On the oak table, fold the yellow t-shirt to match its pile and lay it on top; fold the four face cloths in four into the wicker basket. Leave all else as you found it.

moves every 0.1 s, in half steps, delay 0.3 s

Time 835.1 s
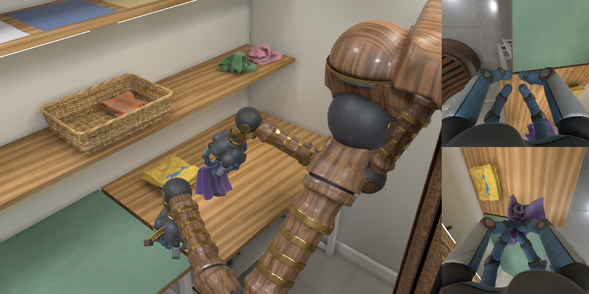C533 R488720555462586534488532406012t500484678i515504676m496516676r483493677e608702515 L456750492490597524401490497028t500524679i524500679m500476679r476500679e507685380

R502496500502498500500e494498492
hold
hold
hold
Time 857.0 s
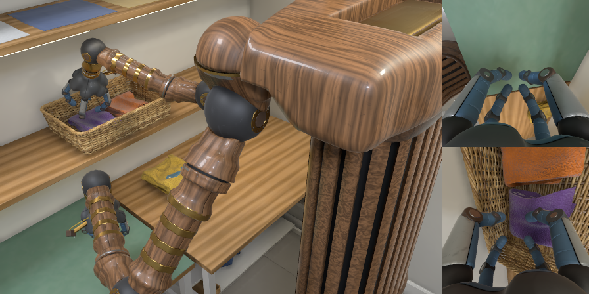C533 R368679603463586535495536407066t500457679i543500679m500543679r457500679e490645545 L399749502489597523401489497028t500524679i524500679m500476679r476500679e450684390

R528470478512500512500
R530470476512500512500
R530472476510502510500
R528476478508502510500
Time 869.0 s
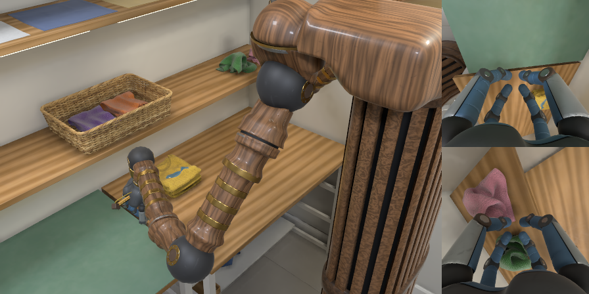C533 R547686732488592537455528415031t500474679i525500679m500525679r475500679e568674616 L425749530489597523401489497028t500524679i524500679m500476679r476500679e476684419

R494512520492508500500
R494516516494506500500
R494518514494504500500
R494520512494504500500
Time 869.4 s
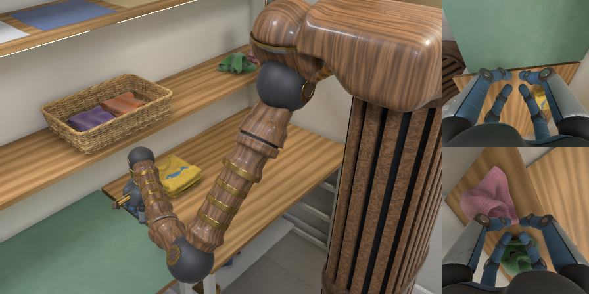C533 R545688736490594531451522416031t500474679i525500679m500525679r475500679e567668621 L425749530489597523401489497028t500524679i524500679m500476679r476500679e476684419

R496518510494504500500
R498518506496504498500
R500514506498502500500
R500506504
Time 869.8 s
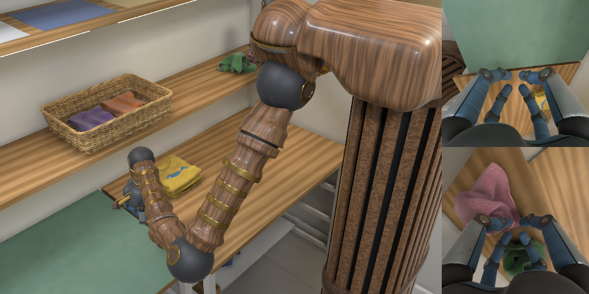C533 R543693739491596526448518417031t500475679i525500679m500525679r475500679e566664625 L425749530489597523401489497028t500524679i524500679m500476679r476500679e476684419

R502502500500500500500
Rt500498501
hold
hold
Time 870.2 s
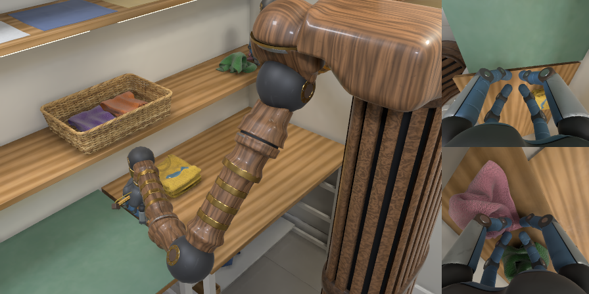C533 R542695741492596525446517417030t500475678i525500679m500525679r475500679e566662626 L425749530489597523401489497028t500524679i524500679m500476679r476500679e476684419

R504502500
R504502502t500498502
R506504502t500497502
R506504502
hold
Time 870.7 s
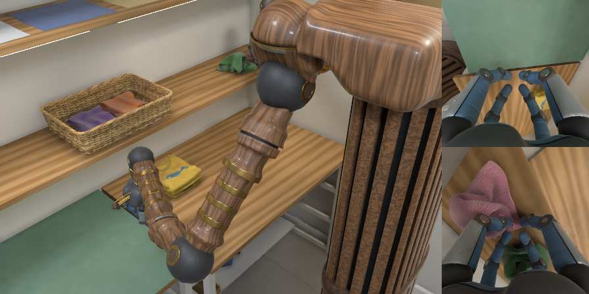C533 R542695741492596525447517417030t500475678i525500679m500525679r475500679e566662626 L425749530489597523401489497028t500524679i524500679m500476679r476500679e476684419

R504504500t500496502
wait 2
Rt500501501i497500500m500497500r502500500
Rt500504500i495500500m500495500r505500500
R504506500t500505500i495500500
Rt500505500i494500500m500495500r505500500
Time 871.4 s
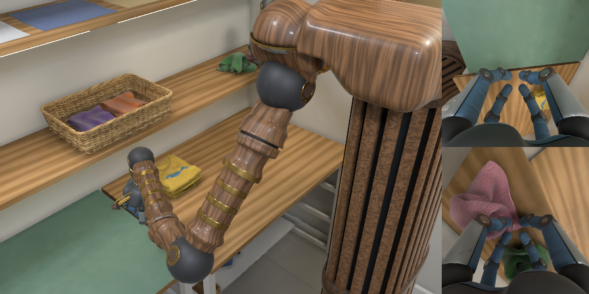C533 R543695741492596525447517417030t500476679i525500679m500525679r475500679e567662627 L425749530489597523401489497028t500524679i524500679m500476679r476500679e476684419

Rt500505500i494500500m500495500r505500500
Rt500500501i494500500m500495500r505500500
Rt500498500i493500499m500494500r505500500
Ri493500499m500494500r506500500
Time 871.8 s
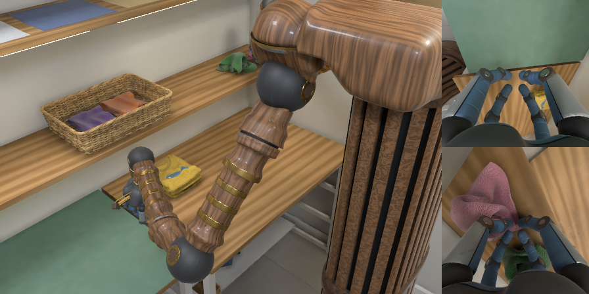C533 R543696742492596526446518417020t500480679i521500679m500520679r479500679e567662627 L425749530489597523401489497028t500524679i524500679m500476679r476500679e476684419

Ri493500499m500494500r506500500
Ri493500499m500494499r506500499
Ri492500499m500493499r507500499
Ri491500500m500492500r506500499
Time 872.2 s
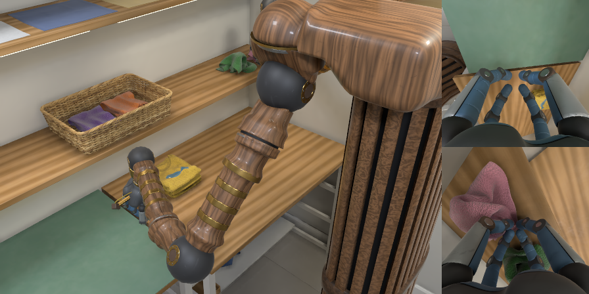C533 R543696742492596525447517417014t500481678i515500680m500515680r484500679e567662627 L425749530489597523401489497028t500524679i524500679m500476679r476500679e476684419

Ri491500500m500492501r507500501
Ri491500498m500490498r509501500
Ri492501497m501491497r510502498
Rt500512494i476502486m501476486r523503484
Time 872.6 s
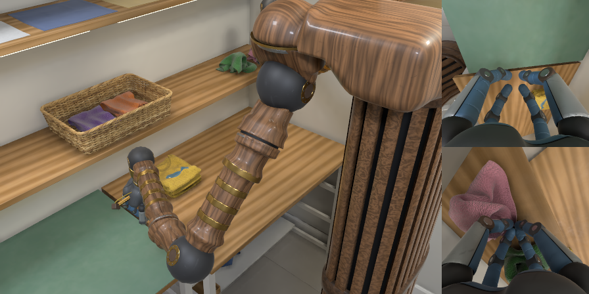C533 R543696741492596525447517417011t500480678i510500681m500511681r489499680e567662627 L425749530489597523401489497028t500524679i524500679m500476679r476500679e476684419

Rt500523486i459503472m501459471r539504468
Rt500529480i447504457m501449457r548505455
Ri449505458r548506458
Rr547505459
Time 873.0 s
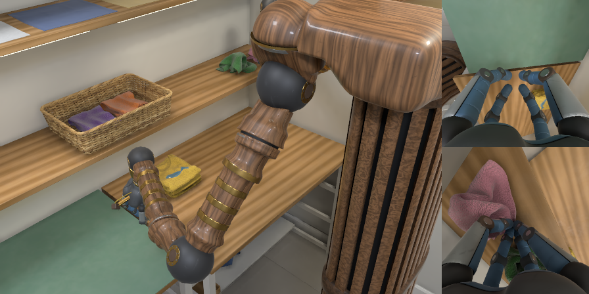C533 R543695741492596525447517417006t500482678i508496683m499507682r491495683e567662627 L425749530489597523401489497028t500524679i524500679m500476679r476500679e476684419

hold
R502506500
hold
hold
R502508500
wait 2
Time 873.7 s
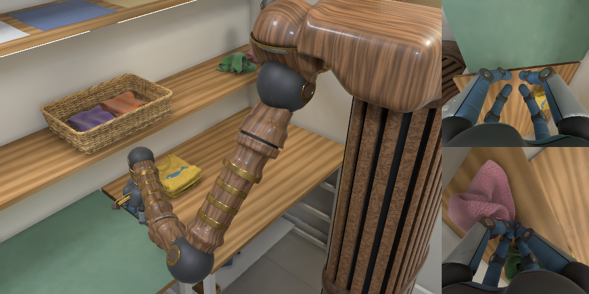C533 R543696741492596525446517417001t500485676i506496682m498506682r492495681e567662627 L425749530489597523401489497028t500524679i524500679m500476679r476500679e476684419

R502510500
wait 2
R504504498
R506498494502500502500e494504492
R508488490504500502500
R510478486506500502500
R512474486506500502500t500521487i456504467m502456467r541505467
R510476486504500504500t500515491i464504475m502464475r534505475
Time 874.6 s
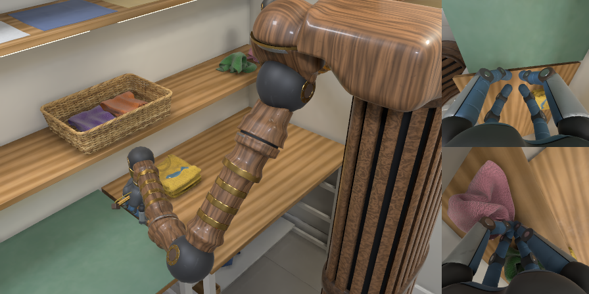C533 R543695741491596526446517417001t500486676i506496682m498506682r492495681e567662626 L425749531489597523401489497028t500524679i524500679m500476679r476500679e476684419

R506480488t500513493i468504479m502468479r530505479
R506486492502500502500t500497503i495504498m502495498r505505500
R504492496t500500503r507505499
Rt500501502i499503496m502498496r504504497
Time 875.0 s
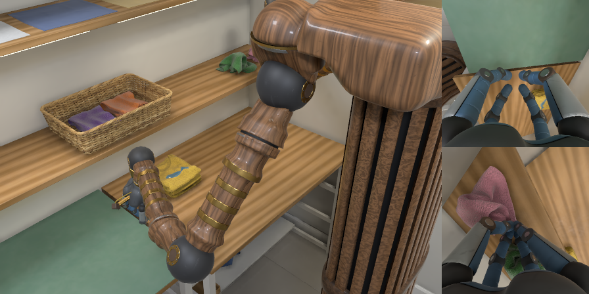C533 R545690739489595530446519418002t500485676i506496682m498507682r492495681e567666623 L425749530489597523401489497028t500524679i524500679m500476679r476500679e476684419

Rt500505500
Rt500506500
Rt500506500
Rt500506500
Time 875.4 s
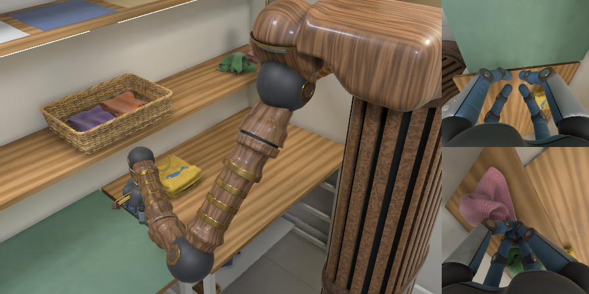C533 R545689738489595530446520418006t500485679i509498683m499511683r490497683e567666623 L425749530489597523401489497028t500524679i524500679m500476679r476500679e476684419

R502498498t500504498i492500496m500490495r508500495
Rt500503497m500490495r508500495
R502498500t500494498i503499498m500501497r498500497
R502498502t500486499i517499498m501515497r480500500
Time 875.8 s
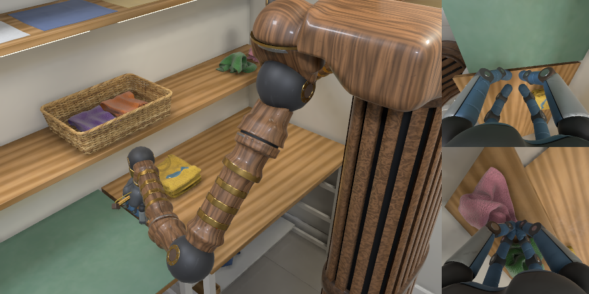C533 R546689738489595530446520418004t500489681i511501681m500513682r489500682e567666623 L425749530489597523401489497028t500524679i524500679m500476679r476500679e476684419

R502498502t500480500i527500501m501522498r473500501
R500498502t500483500i520500500m500519499r480500499
R500500504
R502500504i503500499
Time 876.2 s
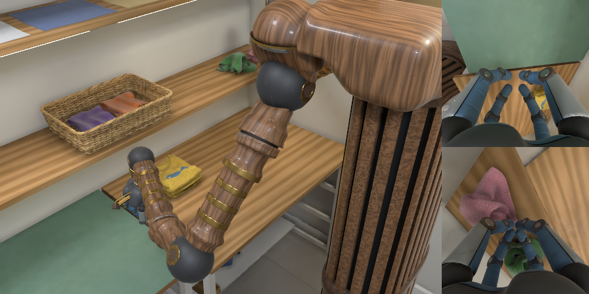C533 R545689738489595530446520418019t500479679i517500679m500518679r481500680e567666623 L425749530489597523401489497028t500524679i524500679m500476679r476500679e476684419

R502498504498500500500
R500496504
R500498504
R502500502
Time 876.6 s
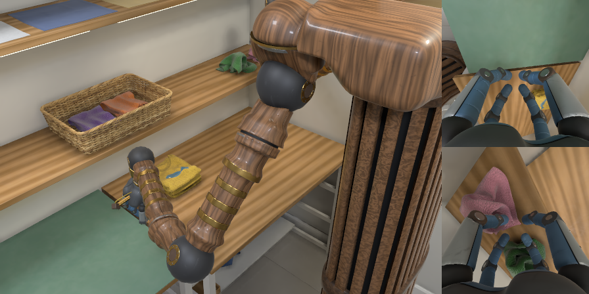C533 R545689739489595530446519418047t500466679i533500679m500533679r466500679e567665624 L425749530489597523401489497028t500524679i524500679m500476679r476500679e476684419

R502498502
R502498502
R502498502
R502498502
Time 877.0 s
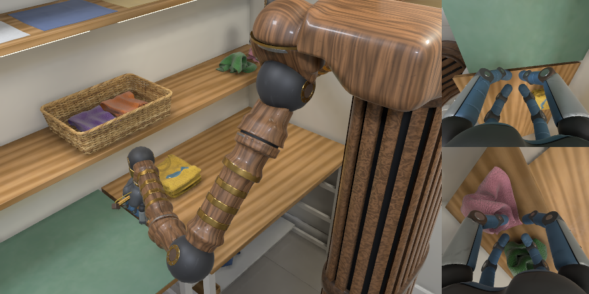C533 R545689741489595529446519418048t500466679i534500679m500533679r466500679e567664625 L425749530489597523401489497028t500524679i524500679m500476679r476500679e476684419

hold
hold
hold
hold
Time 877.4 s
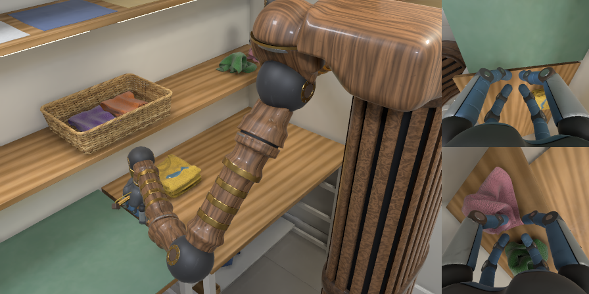C533 R545689741489595529446519418048t500466679i534500679m500533679r466500679e567663626 L425749530489597523401489497028t500524679i524500679m500476679r476500679e476684419

hold
R502498496
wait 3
R502500502498500498500
R502502506
R504502510496500498500
R504504512496500498500
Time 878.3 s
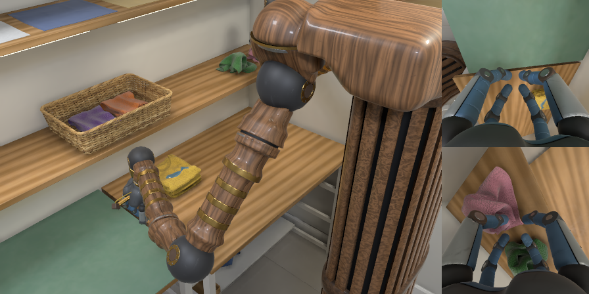C533 R545689741489595529446519418048t500466679i534500679m500533679r466500679e567663625 L425749530489597523401489497028t500524679i524500679m500476679r476500679e476684419

R502506512498500498500
R502510510
R502510508
R502512506500500500500
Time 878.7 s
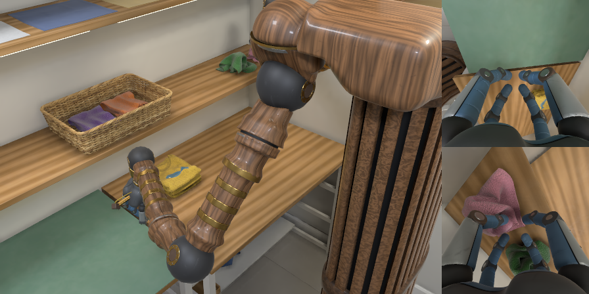C533 R545690743491596527446518418048t500466679i534500679m500533679r466500679e567660628 L425749530489597523401489497028t500524679i524500679m500476679r476500679e476684419

R500512504
R500510502
R502506500
hold
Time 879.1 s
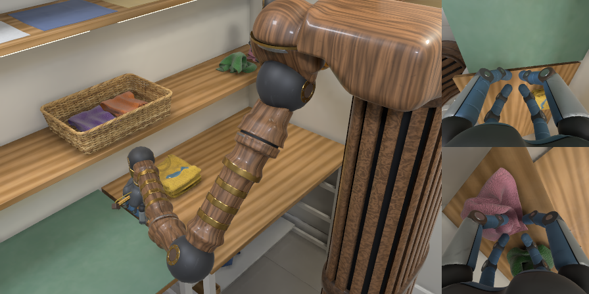C533 R545693746491596526446518418048t500466679i534500679m500533679r466500679e568659630 L425749530489597523401489497028t500524679i524500679m500476679r476500679e476684419

hold
Rt500502500i497500500m500497500r502500500
Rt500504500i495500500m500495500r504500500
Rt500504500i495500500
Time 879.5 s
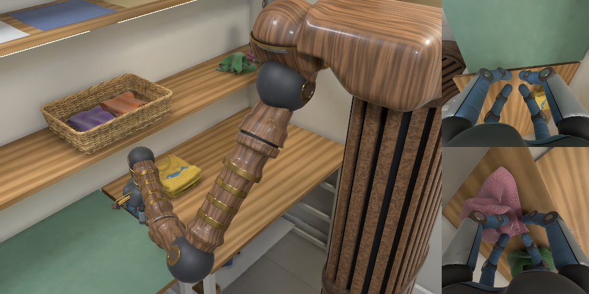C533 R545694746491596526446518418047t500466679i534500679m500533679r466500678e568659630 L425749530489597523401489497028t500524679i524500679m500476679r476500679e476684419

Rt500504500i494500500m500495500r504500500
R502500498t500505500i494500500m500495500r504500500
Rt500505500i494500500m500495500r504500500
Rt500505500i494500499m500495500r505500500
Rt500506500i493500499m500495500r505500500
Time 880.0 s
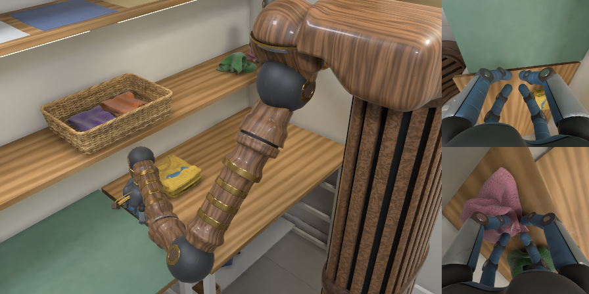C533 R545694746491596526446518418039t500470679i529500679m500529679r470500679e568659630 L425749530489597523401489497028t500524679i524500679m500476679r476500679e476684419

Rt500506500m500495500r505500500
Rt500507500i494500500m500494500r506500500
Rt500507499i494500500m500494500r506500500
Rt500502498i493499499m500494499r507500499
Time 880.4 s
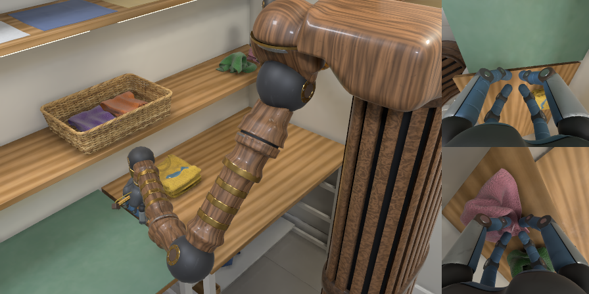C533 R545694746491596526446518418029t500474680i523500679m500523679r474500679e568659630 L425749530489597523401489497028t500524679i524500679m500476679r476500679e476684419

Rt500501498i492499498m500494499r508500499
Ri491499498m500494500r507500499
Rm500495500r507500499
Ri497499498m500494499r508500498
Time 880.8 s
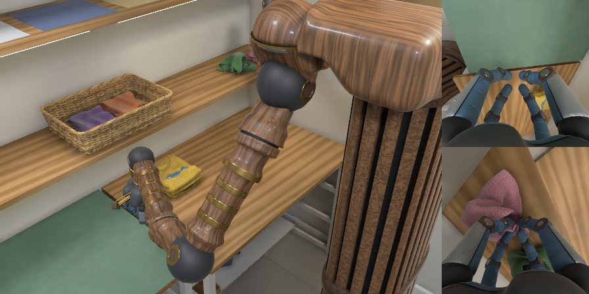C533 R545694746491596527446518418019t500478680i519501681m500517679r479500680e568659630 L425749530489597523401489497028t500524679i524500679m500476679r476500679e476684419

Rm500493499r508500498
R502502500m500492500r503500498
Rm499491500
Rm499491499r505500498
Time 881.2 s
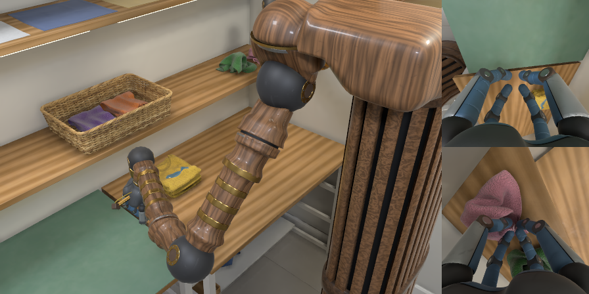C533 R545694746491596526446518418016t500477680i515502681m500513680r483500681e568659630 L425749530489597523401489497028t500524679i524500679m500476679r476500679e476684419

Rt500513493i481499489m499480485r521500488
Rt500524485i466500476m499465469r536500475
Rt500532479i458501465m500456456r544500463
Rt500529480m500458460r542499465
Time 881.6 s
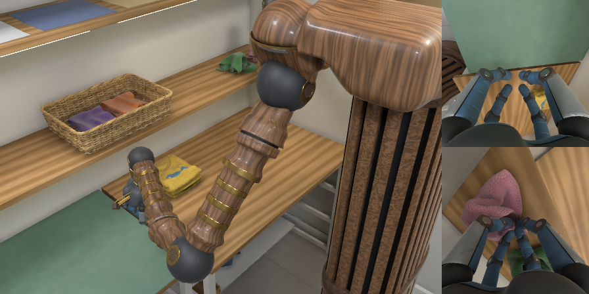C533 R545694746491596526446518418012t500477680i516500680m501508683r484500680e568659630 L425749530489597523401489497028t500524679i524500679m500476679r476500679e476684419

R502502498i461502468
hold
Rm500458461
hold
R502504500
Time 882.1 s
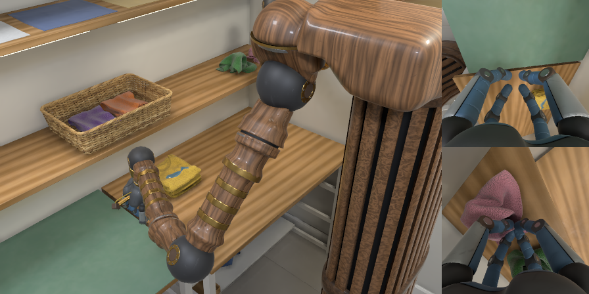C533 R545694746491596527446518418004t500482677i511499677m500505679r489501678e568659630 L425749530489597523401489497028t500524679i524500679m500476679r476500679e476684419

hold
hold
hold
R502504500
R502506500
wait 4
R504498496502500500500
R506492492504500502500
R508486490504500504500
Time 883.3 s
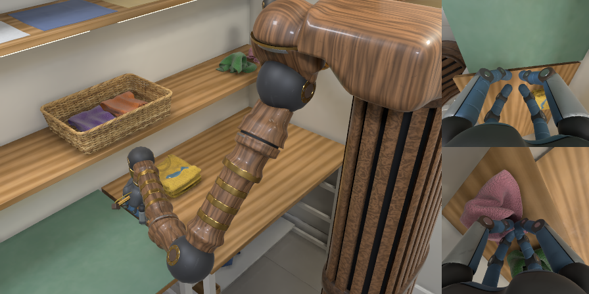C533 R545695746491596527446518418004t500482677i511499677m500505679r489501678e568659630 L425749530489597523401489497028t500524679i524500679m500476679r476500679e476684419

R512478486504500504500
R512474484506500502500
R512472484508500502500
R510472486506500504500
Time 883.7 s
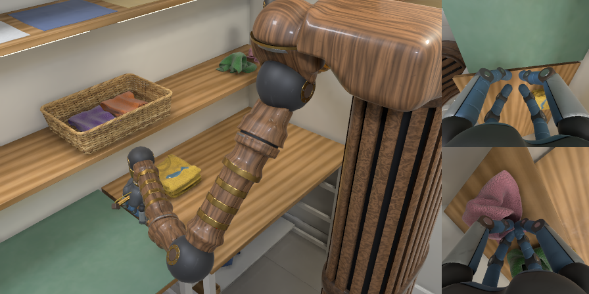C533 R545693745490595529446519418004t500482677i511498677m501505679r489501678e568662628 L425749530489597523401489497028t500524679i524500679m500476679r476500679e476684419

R510476486506500504500
R508478488506500502500
R508484490504500502500e492502494
R506490494
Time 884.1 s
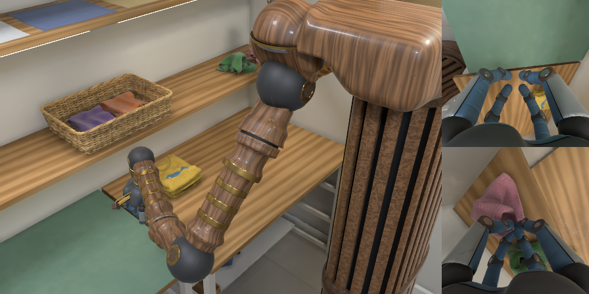C533 R548687742488593534446522419004t500482677i511498677m501505679r489501678e568665625 L425749530489597523401489497028t500524679i524500679m500476679r476500679e476684419

hold
R502498500
hold
hold
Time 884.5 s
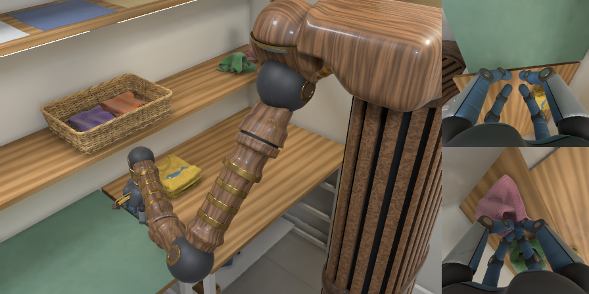C533 R549684741486592537445524420004t500482677i511498677m501505679r489501678e568667623 L425749530489597523401489497028t500524679i524500679m500476679r476500679e476684419

hold
R508490492504500502500
R514480486508500504500
R518476484508500504500
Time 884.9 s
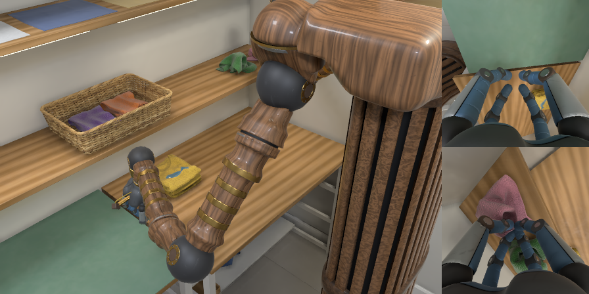C533 R549684741487592537445524420004t500482677i511498677m501505679r489501678e568667623 L425749530489597523401489497028t500524679i524500679m500476679r476500679e476684419

R520474484508500504500
R520474482510500506500
R520474480510500506500
R522472478508500506500
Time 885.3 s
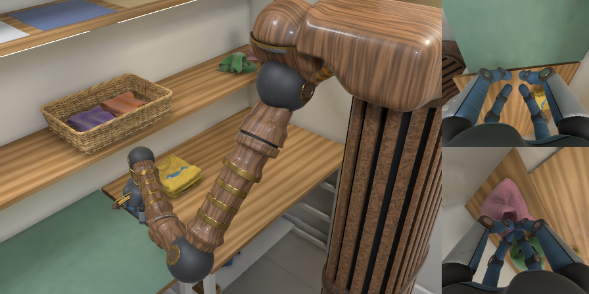C533 R551680739484590541445527421004t500482677i511498677m501505679r489501678e568670621 L425749530489597523401489497028t500524679i524500679m500476679r476500679e476684419

R524470476508500506500
R526470474508500506500
R526472472508502506500
R526474468506502506500
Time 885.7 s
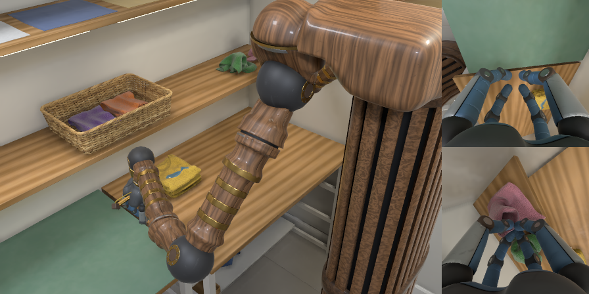C533 R555674734481586548443530423004t500482677i511498677m501505679r489501678e570674617 L425749530489597523401489497028t500524679i524500679m500476679r476500679e476684419

R524476464504502506500e500512484
R524480462502502506500e498510484
R522482458
R522488452500502502500
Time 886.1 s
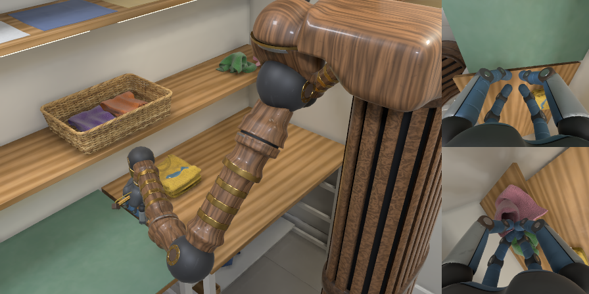C533 R561668728477582553441532426004t500482677i511498677m501505679r489501678e572678613 L425749530489597523401489497028t500524679i524500679m500476679r476500679e476684419

R520494448498502504500
R518498446494502506500
R516502444492502506500
R510506452492502504500
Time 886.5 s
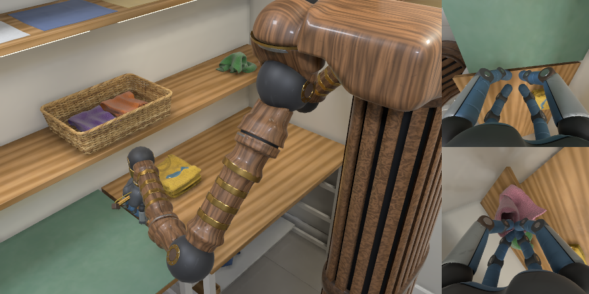C533 R565665718476581554439531427004t500482677i511498677m501505679r489501678e573682609 L425749530489597523401489497028t500524679i524500679m500476679r476500679e476684419

R506506464494500504500e466496482
R506502470494500504500e422474476
R502504464494502504500e398460468
R500510454492502504500i461502468e392452460
